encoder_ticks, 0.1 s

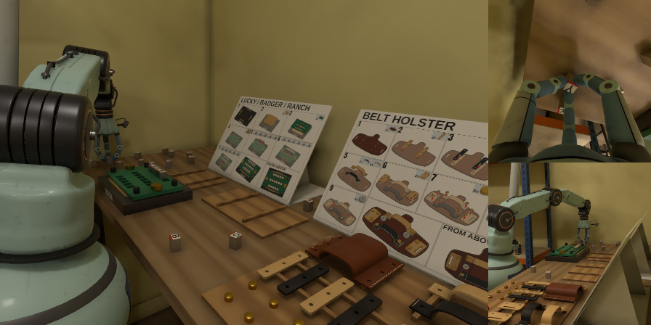R joints -71 67 37 -9 73 170, 208 664 30, 0 0 -100, -11 -99 0, 16, tips 0 -14 146, 15 8 146, -16 8 146. Torso joints 259. Base. Camera -66 -531 337, 59 76 -27, 80 -60 3
1241,2811,2469,1947,2884,3979,16,0,-14,146,15,8,146,-16,8,146,259,0,0,2048

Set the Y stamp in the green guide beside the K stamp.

1240,2797,2465,1948,2901,3975,0,0,-8,143,5,3,141,-4,3,140,259,0,0,2048
